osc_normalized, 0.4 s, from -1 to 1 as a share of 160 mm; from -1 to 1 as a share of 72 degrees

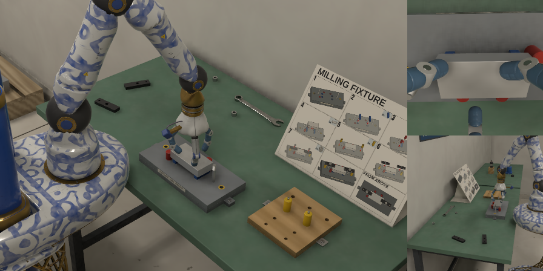R 353 -140 90, 2 1 -100, 51 86 1, 67, tips 0 -40 142, 32 19 139, -42 24 147. Base. Camera -596 -1168 1196, 56 58 -60, 74 -67 4

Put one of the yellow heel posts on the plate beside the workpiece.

[0.195, -0.560, 0.118, 0.000, 0.000, 0.000, 0.31, 0.000, 0.017, -0.018, -0.010, -0.010, -0.016, 0.059, -0.036, -0.073, 0.000, 0.000, 0.000]
